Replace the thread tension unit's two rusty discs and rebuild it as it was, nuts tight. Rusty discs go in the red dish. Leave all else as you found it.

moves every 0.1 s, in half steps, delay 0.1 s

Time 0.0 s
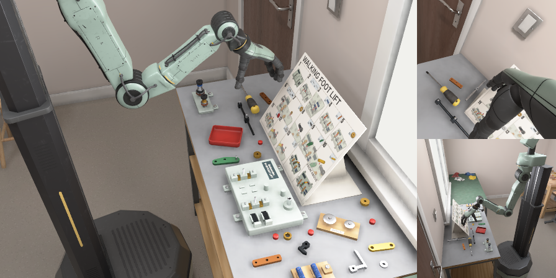C541 R532697553500600500591500541115t519487648i527625649m505626650r484626645e433682523

hold
B500500502
B500500506
B500500511
B500500517
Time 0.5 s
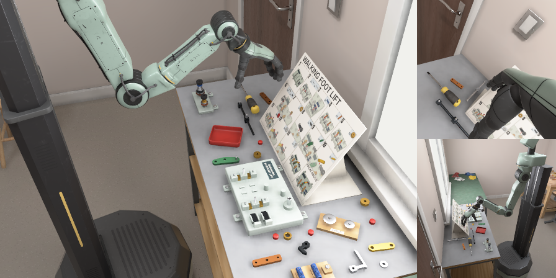C541 R532697555500600500591500543115t519487648i527625649m505626650r484626645e433682524

B500500523
R499500502 B500500529
B500500534
B500500538
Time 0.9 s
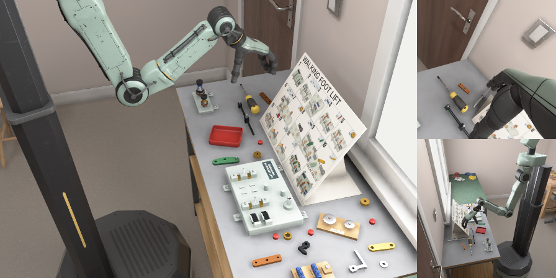C541 R527697567500600500587500550115t519487648i527625649m505626650r484626645e432682527

B500500543
R499500502 B500500547
B500500551
B500500555
